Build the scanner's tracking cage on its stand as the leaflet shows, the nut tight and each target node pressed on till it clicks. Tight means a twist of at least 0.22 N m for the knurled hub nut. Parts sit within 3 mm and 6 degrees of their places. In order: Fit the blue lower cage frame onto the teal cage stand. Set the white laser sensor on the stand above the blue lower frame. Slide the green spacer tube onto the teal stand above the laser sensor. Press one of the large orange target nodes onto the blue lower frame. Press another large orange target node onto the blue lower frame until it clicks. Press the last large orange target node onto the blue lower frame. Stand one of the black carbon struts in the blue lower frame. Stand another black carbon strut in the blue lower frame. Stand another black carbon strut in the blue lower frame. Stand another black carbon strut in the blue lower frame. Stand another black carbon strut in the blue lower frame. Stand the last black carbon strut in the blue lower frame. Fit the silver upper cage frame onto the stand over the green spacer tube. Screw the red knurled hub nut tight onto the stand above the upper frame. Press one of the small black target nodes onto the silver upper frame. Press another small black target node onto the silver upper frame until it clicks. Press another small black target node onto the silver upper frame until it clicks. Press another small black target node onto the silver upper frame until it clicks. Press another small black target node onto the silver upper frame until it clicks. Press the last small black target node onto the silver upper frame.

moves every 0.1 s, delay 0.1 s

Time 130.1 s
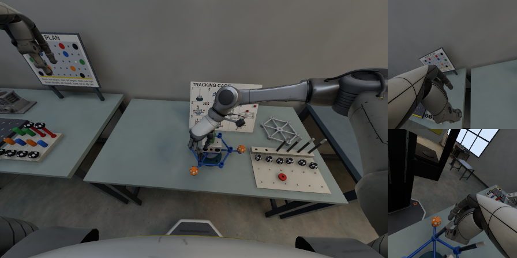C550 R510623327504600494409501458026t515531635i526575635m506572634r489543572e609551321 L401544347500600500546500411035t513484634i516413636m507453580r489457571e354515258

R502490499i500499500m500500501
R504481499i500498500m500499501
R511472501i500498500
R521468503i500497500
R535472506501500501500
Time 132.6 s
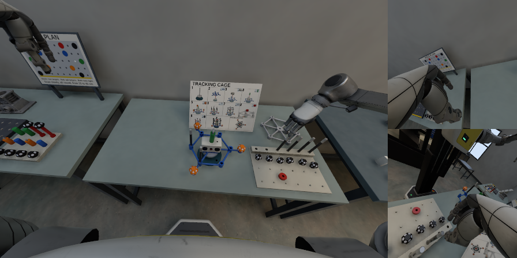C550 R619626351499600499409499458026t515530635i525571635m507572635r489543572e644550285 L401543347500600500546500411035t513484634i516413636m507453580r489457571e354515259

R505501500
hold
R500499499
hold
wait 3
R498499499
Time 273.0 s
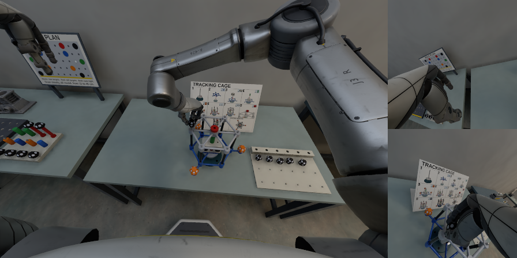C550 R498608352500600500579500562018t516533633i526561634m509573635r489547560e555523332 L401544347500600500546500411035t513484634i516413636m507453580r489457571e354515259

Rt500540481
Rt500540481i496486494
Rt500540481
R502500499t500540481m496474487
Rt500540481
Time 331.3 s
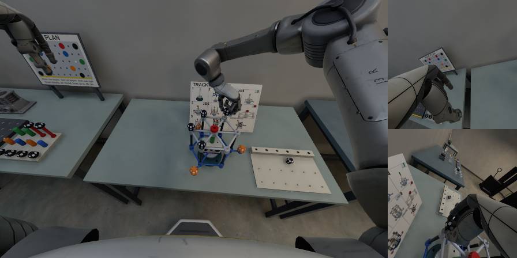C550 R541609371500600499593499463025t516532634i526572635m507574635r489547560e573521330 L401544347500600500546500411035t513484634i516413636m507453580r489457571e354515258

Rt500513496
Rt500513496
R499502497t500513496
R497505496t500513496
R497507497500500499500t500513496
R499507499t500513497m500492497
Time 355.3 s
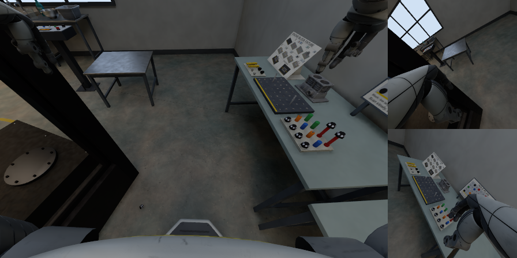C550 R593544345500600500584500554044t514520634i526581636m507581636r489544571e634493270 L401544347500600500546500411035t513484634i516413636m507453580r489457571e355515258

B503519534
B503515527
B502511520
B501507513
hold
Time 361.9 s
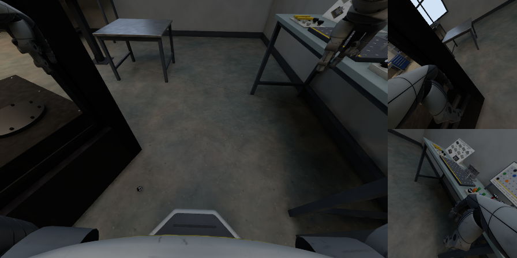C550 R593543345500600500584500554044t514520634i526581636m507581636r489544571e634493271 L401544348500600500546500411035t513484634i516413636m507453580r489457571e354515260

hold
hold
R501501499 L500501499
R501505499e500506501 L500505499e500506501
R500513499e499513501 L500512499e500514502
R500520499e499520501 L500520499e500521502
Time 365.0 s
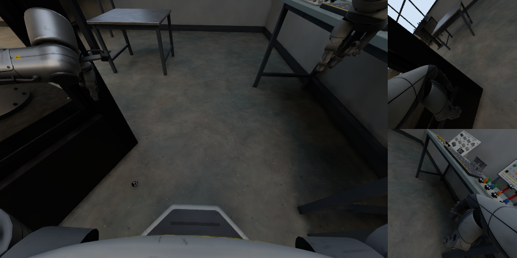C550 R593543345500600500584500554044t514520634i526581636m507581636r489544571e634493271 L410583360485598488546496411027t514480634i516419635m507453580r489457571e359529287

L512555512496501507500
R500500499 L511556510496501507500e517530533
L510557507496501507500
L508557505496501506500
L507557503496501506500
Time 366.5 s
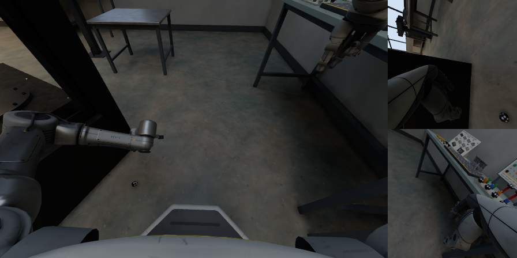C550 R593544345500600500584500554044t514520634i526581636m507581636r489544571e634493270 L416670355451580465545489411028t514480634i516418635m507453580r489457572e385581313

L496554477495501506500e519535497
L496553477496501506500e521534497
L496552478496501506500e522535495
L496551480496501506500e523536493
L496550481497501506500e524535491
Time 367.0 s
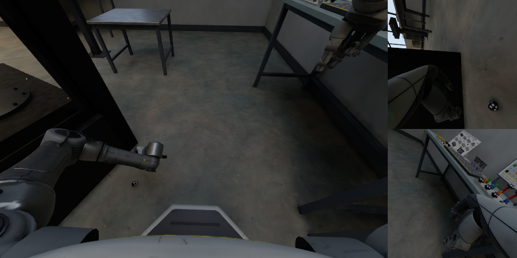C550 R593544345500600500584500554044t514520634i526581636m507581636r489544571e634493270 L413698343442570459545487412028t514480634i516418635m507453580r489457572e395599310

L496548483497501505500e525533490
L497546486498501504500e527532489
L498542489499501503500
L499539492499501502500
L500530495
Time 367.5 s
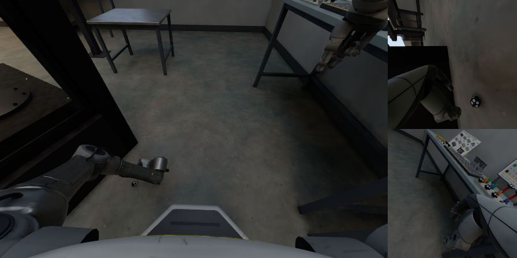C550 R593544345500600500584500554044t514520634i526581636m507581636r489544571e634493271 L411721336436563456546486412028t514480634i516418635m507453580r489457572e409615304

L500520498
L500510499
L500504500
hold
L500500500
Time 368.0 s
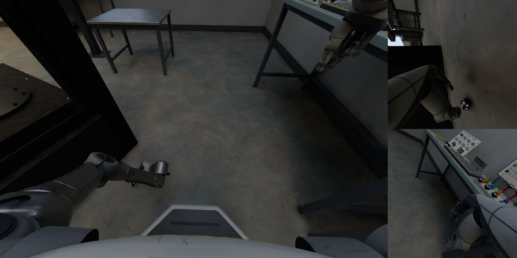C550 R593544345500600500584500554044t514520634i526581636m507581636r489544571e633493271 L411727336436563457545486412028t514480634i516418635m507453580r489457572e413620302

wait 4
L499500501
hold
hold
hold
L495504497
L490510493
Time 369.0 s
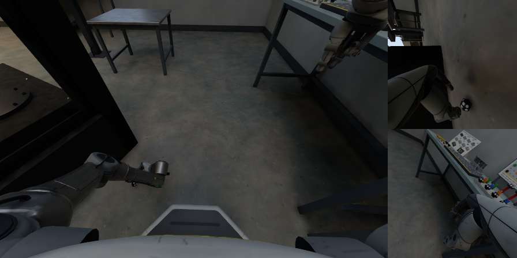C550 R593544345500600500584500554044t514520634i526581636m507581636r489544571e633493271 L411728336436564457545486412028t514480634i516418635m507453580r489457572e413620301

L486514490501501499500
L485515490
L485514491
L488513492e503506494
L489510493
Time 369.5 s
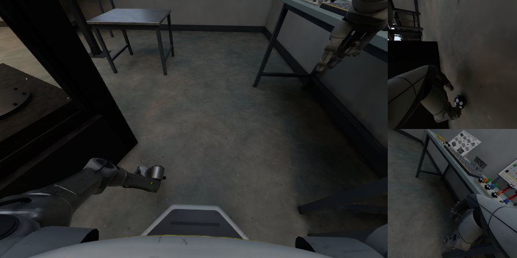C550 R593544345500600500584500554044t514520634i526581636m507581636r489544571e634493271 L404735332436564458544486411028t514480634i516418635m507453580r489457572e413624297

L491508494
L495505496
L497502498
hold
hold
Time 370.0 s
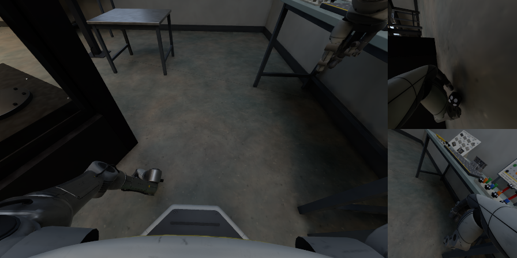C550 R593544345500600500584500554044t514520634i526581636m507581636r489544571e633493271 L401738330436564458544486411028t514480634i516418635m507453580r489457572e413625295

hold
L500500500t500499500i500501500
L500501500t500495500i500505500m500500499r500500499
L500501500t500499500i500501500m500499500r501500500
Lt500498500i500502500
Lt500501500i500499500m500500501
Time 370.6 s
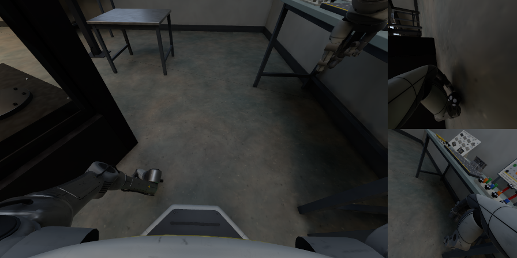C550 R593544345500600500584500554044t514520634i526581636m507581636r489544571e633493271 L401739330436564458544486411025t514478634i516420635m507453581r490457571e413625295

hold
Lt500499500i500501500r499500500
Lt501496500i500505500
hold
Lt501496500i500505500
Li500505500
Lt500502500i500505500
Lt500499500i500502500
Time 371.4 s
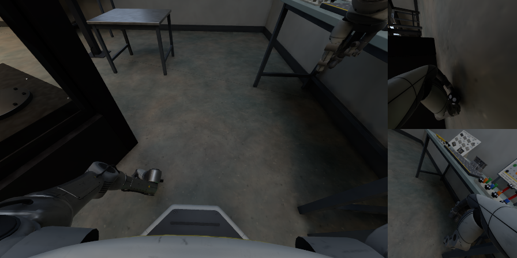C550 R593544345500600500584500554044t514520634i526581636m507581636r489544571e633493271 L401739330436564458544486411018t515474634i516426636m507453581r489457571e413625295

Lt500494499i500505499m500500498r500500498
Lt501488498i501508498m500500496r500500497
Lt501488497i501509497r500500497
L500499500t501487497i502511497m500500496r500500497
L500496500t501488498m500500497r500500497
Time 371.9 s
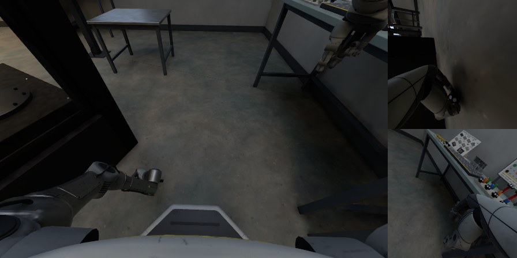C550 R593544345500600500584500554044t514520634i526581636m507581636r489544571e633493271 L401739330436564458544486411016t515473634i516428635m507453577r489457568e413625295

L500492500t500489498m500500497r500500497
L500487500t501489498m500500497r500499497
L499484500t501488497m500500497r500499497
L500484500t501488497m500500497r500499497
L500486500t501489498m500500497r500499497
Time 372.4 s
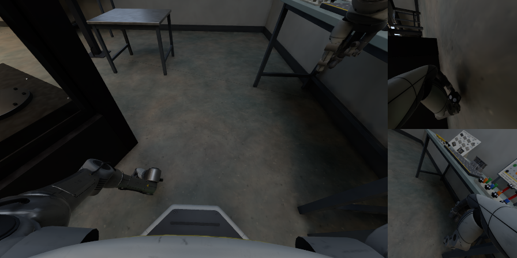C550 R593544345500600500584500554044t514520634i526581636m507581636r489544571e633493271 L401733330436565458544487411015t515472634i517428635m507453572r489456563e407621297

L500490500t501489498m500499497
L500495500t501489498r500499499
L500498500t501488497m500499498r500498499
Lt501488497m500499499
hold
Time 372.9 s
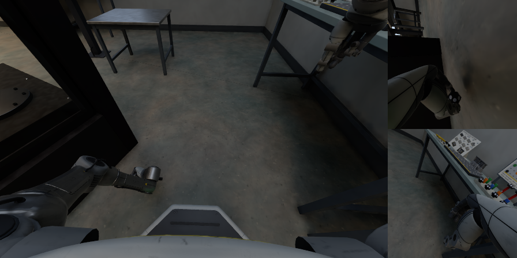C550 R593544345500600500584500554044t514520634i526581636m507581636r489544571e634493271 L401730330436564458544486411016t515472634i517428635m507451567r489453560e405619298

Lt501489497
L500498499
L500491499
L500481500e488486508
L502468502500501499500e480477512
L505457504501501498500e474470512
L510451509502503496500e473467512
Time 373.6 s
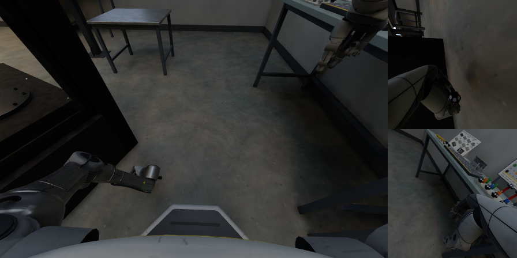C550 R593544345500600500584500554044t514520634i526581636m507581636r489544571e634493271 L401721330436565459543486411016t515472634i517428635m507451567r489453560e397610302

L515449513502504494500e475465512
L520451517503506492500e479466511
L524453520504507491500e483468510
L527456523504508489500e486470509
L528458525504508488500e488471508
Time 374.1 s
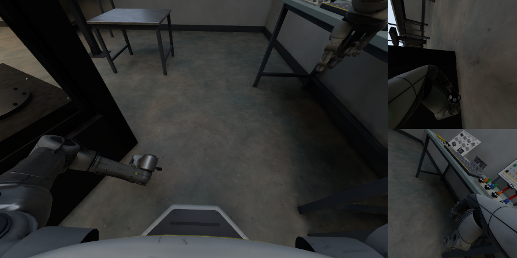C550 R593544345500600500584500554044t514520634i526581636m507581636r489544571e634493271 L411696339442576470532488406016t515472634i517428635m507451567r489453560e386593307

L529459525504509487500e489472507
L529458525504509487500e490472507
L529459524503509487500e490471506
L529458525502509487500
L528457524502509487500
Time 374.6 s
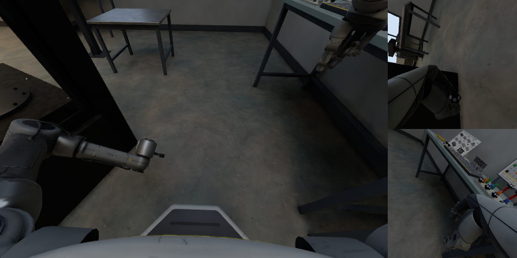C550 R593544345500600500584500554044t514520634i526581636m507581636r489544571e634493271 L427676352457589484513489402016t515472634i517428635m507451567r489453560e381578310

L528457522502509487500
L528456520502510486500e493473502
L528456518501510486500e493471502
L528454517501509486500e494473501
L528454516500509486500e494474500
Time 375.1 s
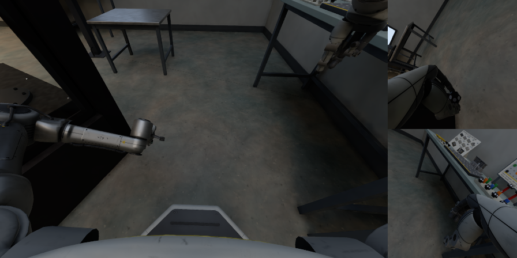C550 R593544345500600500584500554044t514520634i526581636m507581636r489544571e634493270 L443654363477597492494490401016t515472634i517428635m507451567r489453560e377564311

L527453515500509486500e494474499
L527453514499509486500e496473500
L527453512498509486500e499475501
Re500499502 L527453511498509486500e500474502
L527452511498509487500
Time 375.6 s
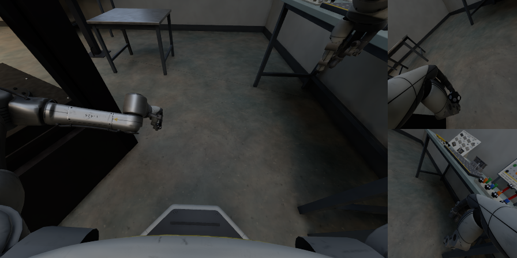C550 R593544345500600500584500554044t514520634i526581636m507581636r489544571e634493271 L458631370499600492476492403016t515472634i517428635m507451567r489453560e375551311

L527453510497509487500
L527451509497509487500
L526452508497509487500
L526452507496509487500
L526452507495509487500
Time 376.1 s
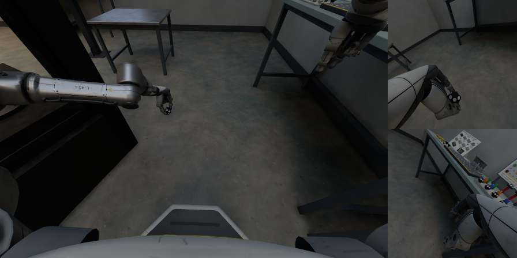C550 R593544345500600500584500554044t514520634i526581636m507581636r489544571e634493271 L473606375520597486459495409016t515472634i517428635m507451567r489453560e378538313

L527451506495508488500e514475508
L527451505495508488500
L527451505495509488500
L526452504494509489500
L526452504494509489500
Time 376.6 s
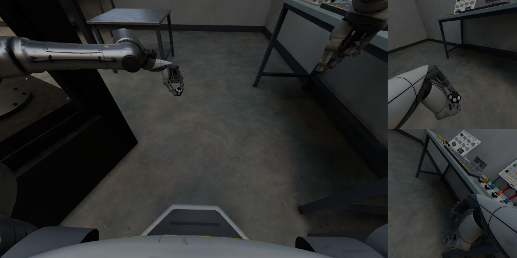C550 R593544345500600500584500554044t514520634i526581636m507581636r489544571e634493271 L488581378537589472444498417016t515472634i517428635m507451567r489453560e385528317

L526453503494508490500
L522459502494507491500
L518466502494506492500
L513477502496504494500
L508485501498503497500e510500506
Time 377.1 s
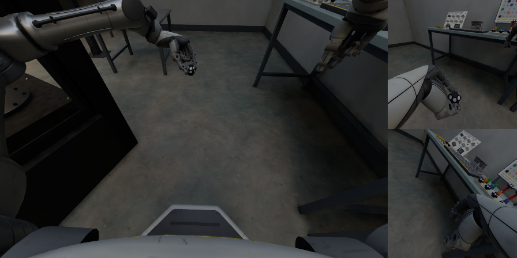C550 R593544345500600500584500554044t514520634i526581636m507581636r489544571e634493270 L500559379546578458433499425016t515472634i517428635m507451567r489453560e393529323

L504491500e506498503
L502495499499501499500e504499502
hold
hold
hold
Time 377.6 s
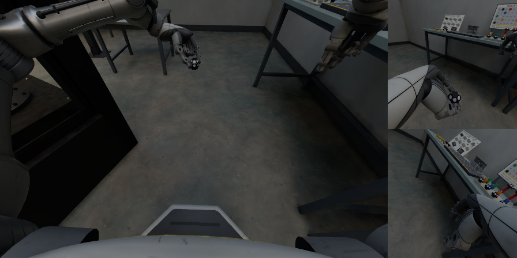C550 R593544345500600500584500554044t514520634i526581636m507581636r489544571e634493270 L502557379546577456432499427016t515472634i517428635m507451567r489453560e395528324

R500498499 L499498499
R500496499e499497502 L499496500e501499501
R500492499e499493502 L500492500e501495501
R499489499e499489502 L500489499e501491501
R499486499e499486502 L500486499e501488501
R499482499e499483502 L499483499e501485501
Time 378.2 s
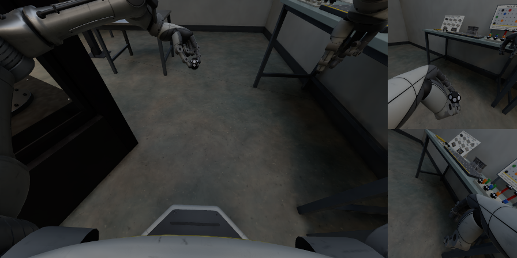C550 R593544345500600500584500554044t514520634i526581636m507581636r489544571e634492270 L501557379546577456432499427016t515472634i517428635m507451567r489453560e395527324

R500479499e499480502 L499479499e501482501
R500476499e499478502 L499476499e501479501
R499473499e499477502 L500473499e501477501
R499472499e498476502 L500472499e502477501
R500474500e498477502 L500474499e501478501
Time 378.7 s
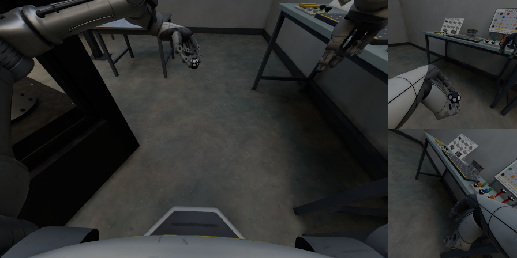C550 R593543345500600500584500554044t514520634i526581636m507581636r489544571e633492270 L501556379546577456432499427016t515472634i517428635m507451567r489453560e395526324

R500477499e499478502 L499477499e501479501
R499477499e499478502 L499477499e501479501
R499477499e499478502 L499476499e501480501
R499478499e499479502 L500478499e501481501
R500478499e499479502 L500479499e501481501
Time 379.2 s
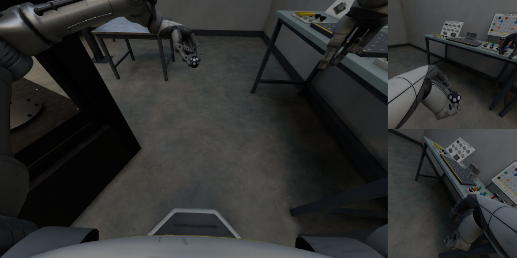C550 R593542345500600500584500554044t514520634i526581636m507581636r489544571e633492270 L501555379546577456432499427016t515472634i517428635m507451567r489453560e395526324

R500479499e499479502 L500479499e501480501
R500477499e499479502 L499477499e501480501
R499478499e499479503 L499478499e501481501
R499478499e499478503 L499478499e501480501
R499478499e499478502 L500477499e502479501
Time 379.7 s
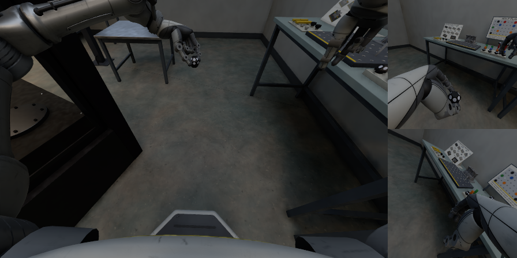C550 R593542345500600500584500554044t514520634i526581636m507581636r489544571e633492270 L501555379546577456432499427016t515472634i517428635m507451567r489453560e395526324

R500477499e499479502 L500477499e502480501
R500477499e499479502 L500478499e502481501
R499478499e499479502 L499479499e501481501
R499479499e499479503 L499479499e501481501
R499479499e499479503 L499478499e501480501
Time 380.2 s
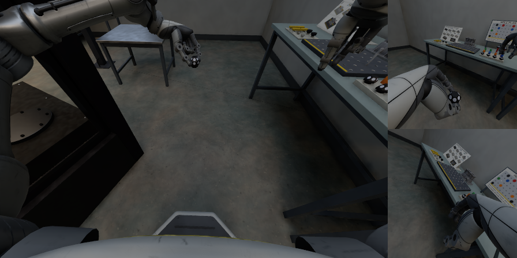C550 R593542345500600500584500554044t514520634i526581636m507581636r489544571e633492270 L501555379546577456432499427016t515472634i517428635m507451567r489453560e395526324

R500478499e499478502 L500478499e501480501
R499477499e499478502 L500477499e502480501
R499477499e499478502 L500477499e502480501
R499478499e499479503 L499478499e501480501
R500477499e499479502 L499478499t503488498i500510498e501480501
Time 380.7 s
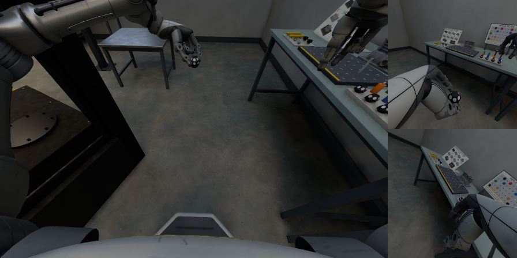C550 R593542345500600500584500554044t514520634i526581636m507581636r489544571e633492270 L502555379546577456432499427016t515472634i517428635m507451567r489453560e395526324

R500478498e499479502 L499478499e501481501
R499477498e499479502 L499477499e501480501
R499479499e499479503 L500478499e501481501
R499479499e499479503 L500478499e501481501
R499478499e499478502 L500479499e501480501
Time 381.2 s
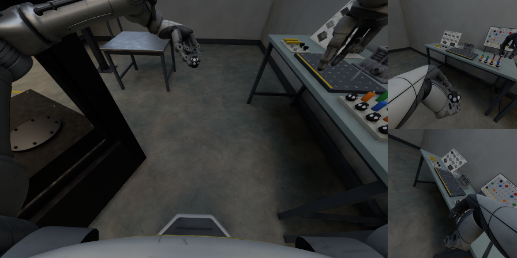C550 R593542345500600500584500554044t514520634i526581636m507581636r489544571e633492270 L501555379547577456432499427016t515471634i516427636m507451567r489453560e395526324

R499476499e499478502 L499477499e501479501
R500477499e499478502 L499477498e501480501
R500478499e499478502 L499477498e501480501
R499477499e499478502 L499478499e502480501
R499478499e499479503 L500478499e502481501
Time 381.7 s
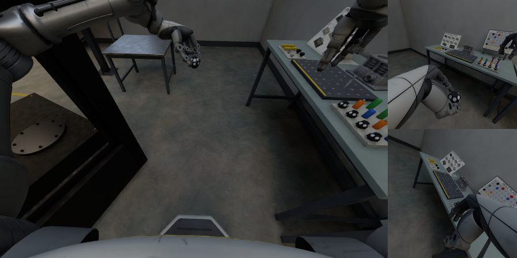C550 R593542345500600500584500554044t514520634i526581636m507581636r489544571e633492270 L501555378546577456432499427016t515471634i516427636m507451567r489453560e395526324

R499478498e499479503 L500478499e502481502
R499478498e499478503 L499477499e502480501
R499478499e499478503 L499478499e501480501
R499481499e499479503 L499481498e501481501
R500485499e499481503 L500485498e501484501
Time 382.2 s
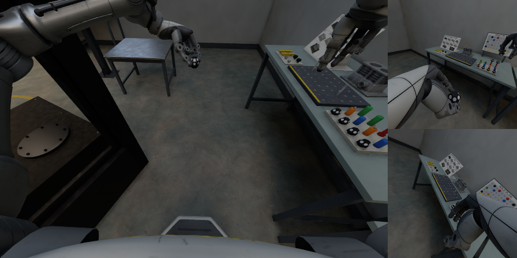C550 R593543345500600500584500554044t514520634i526581636m507581636r489544571e633492270 L501555379546577456432499427016t515471634i516427636m507451567r489453560e395527324

R500488499e499486502 L499489499e501489501
R499491499e499492503 L499492499t501490497i502512497e502494501
L499495499
hold
hold
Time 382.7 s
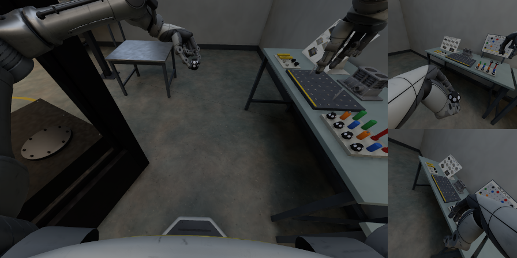C550 R593544345500600500584500554044t514520634i526581636m507581636r489544571e634493270 L501557379546577456432499427016t515472634i516428635m507451567r489453560e395528324

hold
hold
B500498496
B499496490
B498493482
R502499498 B497490476
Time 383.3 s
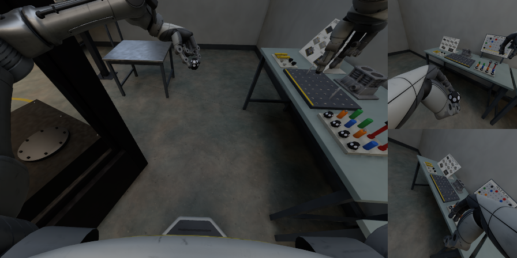C550 R593544345500600500584500554044t514520634i526581636m507581636r489544571e634493270 L501557378547577456432499427016t515472634i516428635m507451567r489453560e395528323

Lt501489498 B497487469
Lt501489498 B496485463
Lt501489498 B495483456
Lt501488497 B495481450
Lt501488497 B494478444
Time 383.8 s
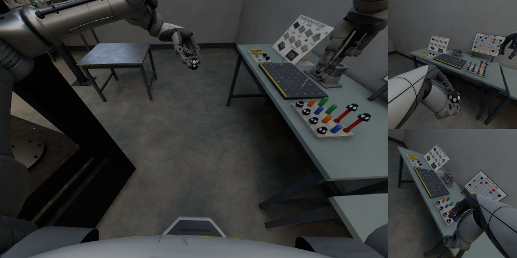C550 R593544345500600500584500554044t514520634i526581636m507581636r489544571e634493270 L501557378547577456432499427016t515472634i516428635m507451567r489453560e395528323

Lt501488497 B493476439
Lt501489497 B492474435
Lt501489497 B492472430
Lt501489497 B491471425
Lt501489498 B491470422
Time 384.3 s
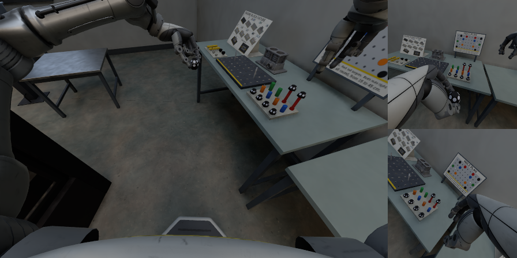C550 R593544345500600500584500554044t514520634i526581636m507581636r489544571e634493269 L501557378546577456432499427016t515472634i516428635m507451567r489453560e395528323

Lt501489498 B490468419
Lt501489498 B490467416
Lt501488497 B490467414
Lt500488497 B490466412
Lt500489497 B489465412
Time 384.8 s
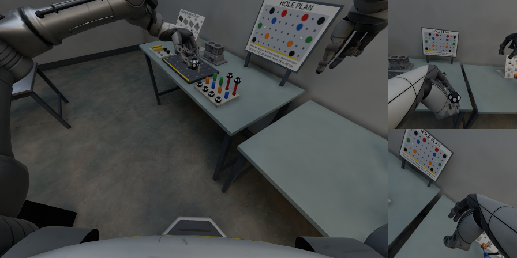C550 R593544345500600500584500554044t514520634i526581636m507581636r489544571e634493269 L501557378546577456432499427016t515472634i516428635m507451567r489453560e395528323

Lt500489497 B489465411
Lt500489497 B489465411
Lt500489497 B489465411
Lt500489497 B489466413
Lt500489498 B489467414
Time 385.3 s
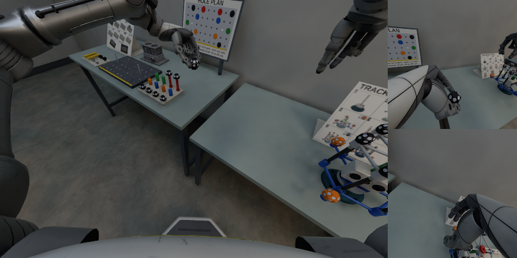C550 R593544345500600500584500554044t514520634i526581636m507581636r489544571e633493269 L501557378546577456432499427016t515472634i516428635m507451567r489453560e394528323

Lt500489498 B490467417
Lt500489498 B491468419
Lt500488497 B491470423
Lt500488497 B491471426
Lt500488497 B492473430
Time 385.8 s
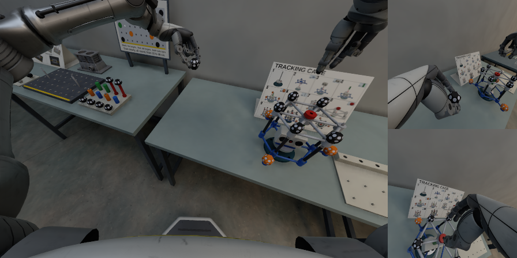C550 R593544345500600500584500554044t514520634i526581636m507581636r489544571e633493269 L501557378546577456432499427016t515472634i516428635m507451567r489453560e394528323

Lt500489497 B492474435
Lt500489497 B493476440
Lt500489497 B494478445
Lt500489497 B495481451
Lt500489497 B495483457
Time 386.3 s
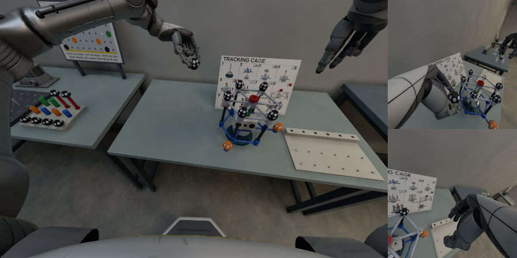C550 R593544345500600500584500554044t514520634i526581636m507581636r489544571e633493270 L501557378546577456432499427016t515472634i516428635m507451567r489453560e394528323

Lt499489498 B496486464
Lt499489498 B497488470
Lt499488498 B498491477
Lt499488497 B499494483
Lt499488497 B499496490
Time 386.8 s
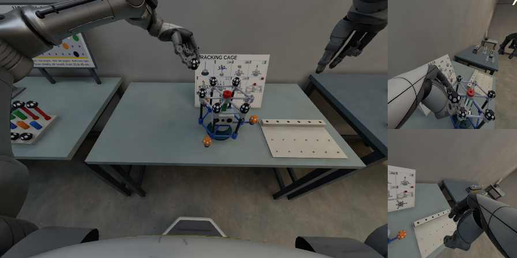C550 R593544345500600500584500554044t514520634i526581636m507581636r489544571e633493270 L501557379546577456432499427016t515472634i516428635m507451567r489453560e394528324

Lt499488497
Lt499489497
Lt499489497
Lt499488497
Lt499488497
